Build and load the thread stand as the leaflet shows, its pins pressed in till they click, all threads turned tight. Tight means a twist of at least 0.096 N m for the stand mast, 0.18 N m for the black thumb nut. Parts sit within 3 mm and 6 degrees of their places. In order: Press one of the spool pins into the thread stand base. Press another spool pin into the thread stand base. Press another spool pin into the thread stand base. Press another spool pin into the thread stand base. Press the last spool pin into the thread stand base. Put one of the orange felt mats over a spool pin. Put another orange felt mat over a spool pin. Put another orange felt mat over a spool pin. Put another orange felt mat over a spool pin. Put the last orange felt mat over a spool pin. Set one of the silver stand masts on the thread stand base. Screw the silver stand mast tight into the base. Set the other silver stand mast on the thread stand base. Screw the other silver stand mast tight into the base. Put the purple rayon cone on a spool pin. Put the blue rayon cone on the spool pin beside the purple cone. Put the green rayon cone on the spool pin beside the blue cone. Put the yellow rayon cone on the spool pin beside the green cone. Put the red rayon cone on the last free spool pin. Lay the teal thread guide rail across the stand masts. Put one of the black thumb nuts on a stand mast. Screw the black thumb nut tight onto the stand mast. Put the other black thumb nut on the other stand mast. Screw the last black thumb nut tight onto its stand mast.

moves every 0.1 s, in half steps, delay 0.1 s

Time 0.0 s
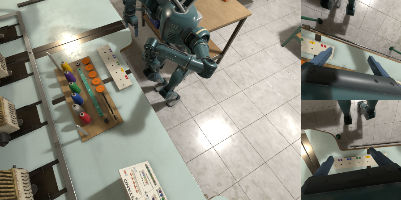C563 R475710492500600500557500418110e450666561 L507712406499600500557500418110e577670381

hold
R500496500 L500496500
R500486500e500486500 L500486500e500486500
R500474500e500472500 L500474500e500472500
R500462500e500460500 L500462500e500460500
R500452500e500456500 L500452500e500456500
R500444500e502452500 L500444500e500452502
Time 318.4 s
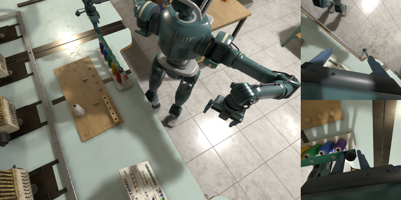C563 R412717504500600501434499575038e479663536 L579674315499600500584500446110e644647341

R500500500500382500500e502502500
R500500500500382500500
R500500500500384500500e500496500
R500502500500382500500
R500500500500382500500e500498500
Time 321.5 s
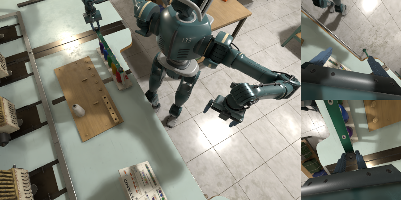C563 R412717503500600501402501480029e479662536 L579673315499600500584500446110e645647341

R500500502500618502500
R500500502500618500500e500506500
R500500502500618500500
R500500502500618502500e502508500
R500500502500618502500
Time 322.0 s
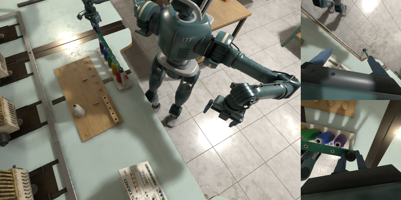C563 R412717503500600501434500575029e479663536 L579674315499600500584501446110e645647341

R500500502500616500500e500504500
R500500502500618500500e500504500
R500500502502618500500e500506500
R500500502500618500500e502508500
R500500502500616500500
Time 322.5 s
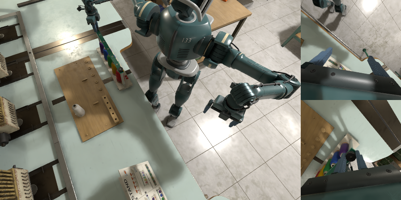C563 R412717503500600501531499595029e479665536 L579673315499600500584500446110e645647341

R500500502500618500500e502508500
R500500502500618500500
R500500502500618500500e502510500
R500500502500616500500
R500500500500616500500e500506500
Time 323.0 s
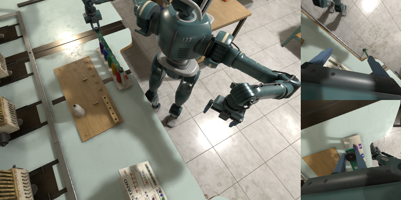C563 R412718503500600501598500521029e479666536 L579674315499600500584501446110e645647341

R500500500500618500500e500504500
R500500500500618500500e502512500
R500500502500616500500
R500500502500592500500
R500500502500548500500e502506500
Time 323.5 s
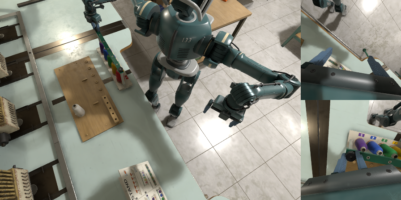C563 R412718503500600501576500435029e479667535 L579674315499600500584501446110e645647341

hold
R498500502500502500500
hold
R500500502500500500510
hold
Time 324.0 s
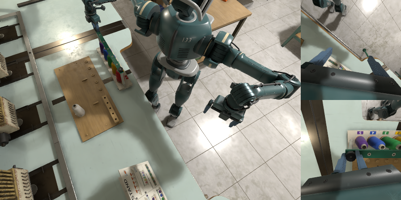C563 R412718503500600501567500426033e479668535 L579674315499600500584501446110e645647341

R500500500
hold
R500500498500474500500
R500500500500430500500
R500500500500396500500e498492500
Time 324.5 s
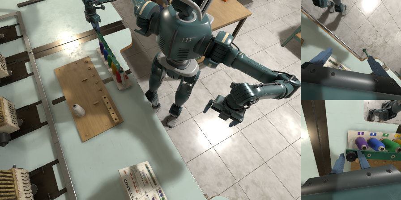C563 R412718503501600501576500435039e479668535 L579674315499600500584501446110e645647341

R500500500500384500500
R500500498500384500500e500500500
R500500500500384500500
R500500500500384500500e500498500
R500500502500384500500
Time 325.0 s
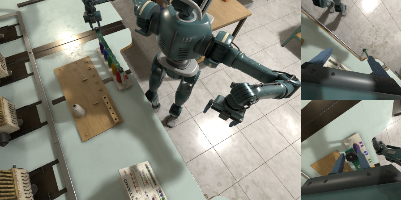C563 R412718504501600501592499540039e479666536 L579674315499600500584500446110e645647341

R500500500500382500500e498492500
R500500500500382500500e498492500
R500500498500384500500
R500500500500382500500e500494500
R502500500500382500500e502502500
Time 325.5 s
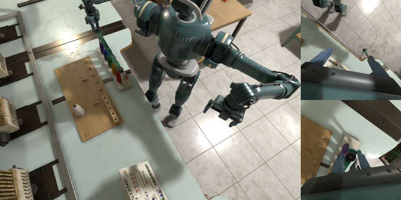C563 R412717503501600501511499599039e479664536 L579673315499600500584500446110e644647341

R500500500500384500500
R500500500500384500500e500498500
R500500500500382500500
R500500500500382500500e500498500
R500500502500384500500
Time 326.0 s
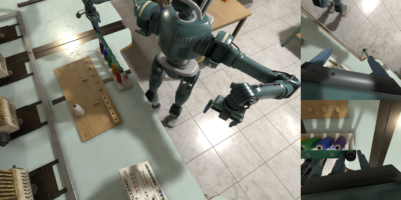C563 R412717503500600501420500560039e479663536 L579674315499600500584501446110e645647341

R500500500500384500500e500498500
R500500500500382500500
R500500500500382500500e500498500
R500500500500384500500
R500500500500384500500e500498500
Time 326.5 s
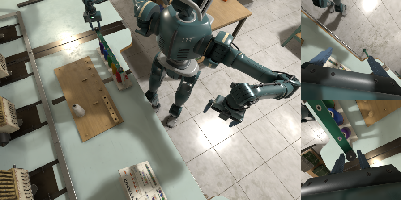C563 R412717504500600501408500461039e479662536 L579674315499600500584500446110e645647341

R500500500500382500500
R500500500500382500500e500500500
R500500500500384500500
R500500500500384500500e498502498
R500500498500382500500
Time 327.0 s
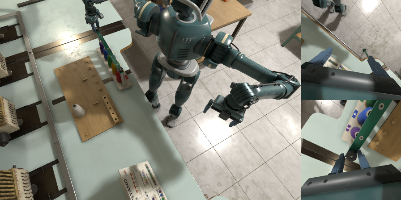C563 R412717504500600501486501401039e479661536 L579673315499600500584501446110e644647341

R500500498500406500500e500500500
R500500500502452500500
hold
hold
R500500500500502500493
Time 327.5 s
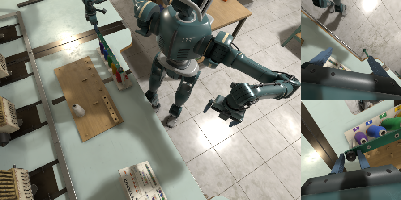C563 R412717503500600501529501404039e479661536 L579674315499600500584500446110e644647341

hold
hold
R500502500500500500493
hold
R500500502500500500493
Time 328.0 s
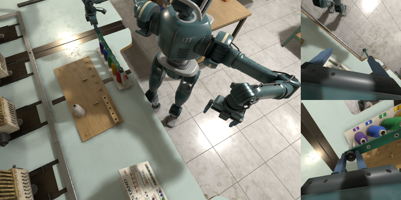C563 R412717503500600501528501404028e479661536 L579674315499600500584501446110e645647341

hold
hold
R500500502500522500500
R500502502500560500500e500502500
R500502502500590500500
R500502502500604500500e502508500
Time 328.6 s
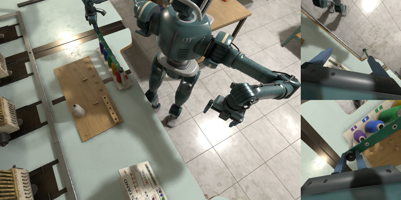C563 R412717503500600501502501400028e479661536 L579674315499600500584501446110e644647341

R500502502500604500500
R500502502500604500500e500504500
R500502502500604500500
R500502502500606502500e502506500
R500502502500604502500
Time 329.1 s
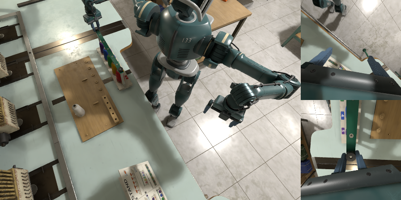C563 R412717503500600501416501445028e479661536 L579674315499600500584501446110e644647341

R500502502500604502500e502508500
R500502502500604502500
R500502502500604502500e502508500
R500502502500600500500
R500502502500592502500e502506500
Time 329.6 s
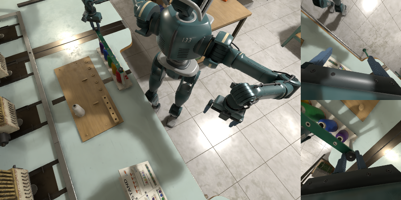C563 R412718503500600501405500533028e479663536 L579674315499600500584501446110e645647341

R500502502500586502500
R500502502500584500500e500502500
R500502502500586500500
R498502500500586500504e500506500
R498502500500586500500
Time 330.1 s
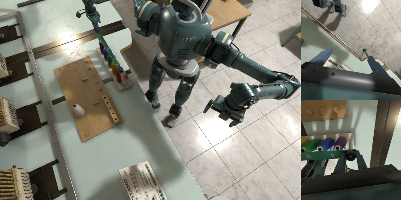C563 R412718503500600501451500587030e479663536 L579674315499600500584501446110e645647341

R498502500500584500500e500504500
R500502502502584500500e500504500
R500502502500582500500
R500502502500568500500
R498502502500538500500e500502500
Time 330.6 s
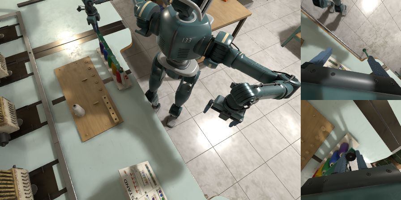C563 R412718503500600501517499598029e479664536 L579674315499600500584501446110e645647341

hold
hold
hold
R500502502500524500500
R500502502500546500500e502506500
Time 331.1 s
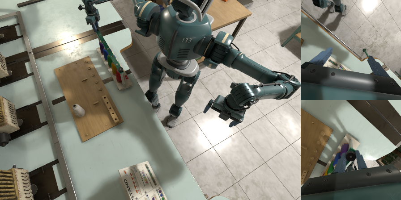C563 R412718503500600501528499596029e479664536 L579674315499600500584501446110e644647341

R500502502500558500500
R500500502500554500500
R500500502500536500500
hold
hold
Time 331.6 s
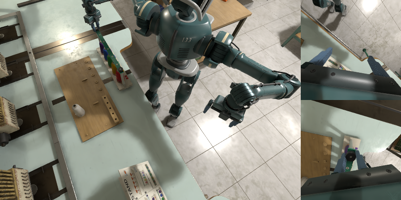C563 R412718503500600501559499581029e479664536 L579674315499600500584501446110e645647341

hold
R500502502500502500513
hold
hold
hold
R500492498
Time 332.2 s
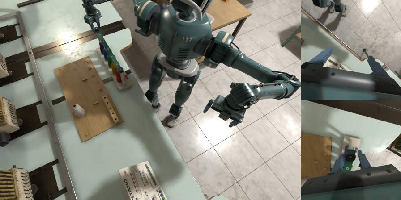C563 R412718504500600501560499580042e479664536 L579674315499600500584501446110e645647341

R500476498e498498500
R500456500e498494500
R502438502e498490500
R516424507500500500540e508468504
R537420518502500500540e534456506
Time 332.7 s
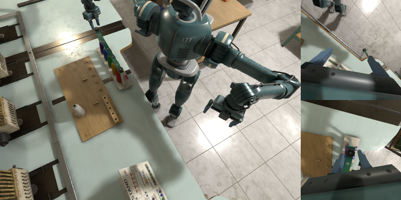C563 R412708504500600501560500580042e480661536 L579673315499600500584500446110e645647341

R556430527500500500540
R562448531500500498540
R554468527500500498540e552506507
R539482520500500500537e530536502 Le500498500
R525490511e508548500
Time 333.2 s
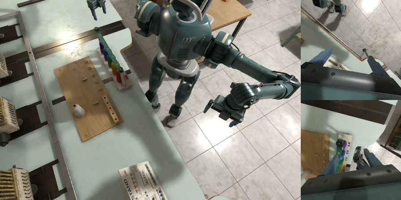C563 R426693510500600501560499580086e492660538 L579674315499600500584501446110e644647341

hold
hold
R500502500
hold
hold
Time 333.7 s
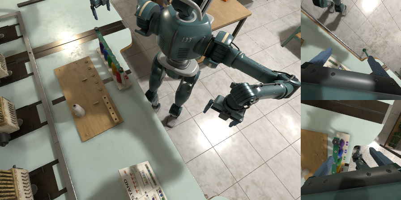C563 R428693511500600501560499580110e492663538 L579674315499600500584500446110e645647341

hold
hold
hold
hold
hold
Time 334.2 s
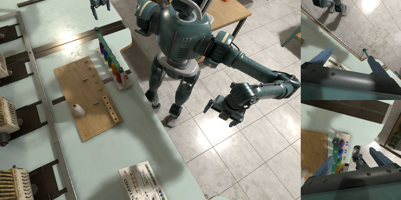C563 R428693511500600501560499580110e492663538 L579674315499600500584501446110e645647341

hold
hold
hold
hold
hold
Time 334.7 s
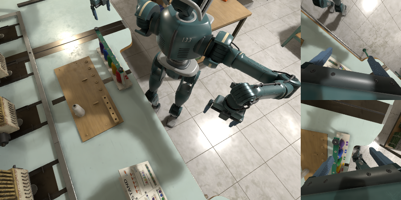C563 R428693511500600501560499580110e492663538 L579674315499600500584501446110e645647341

done
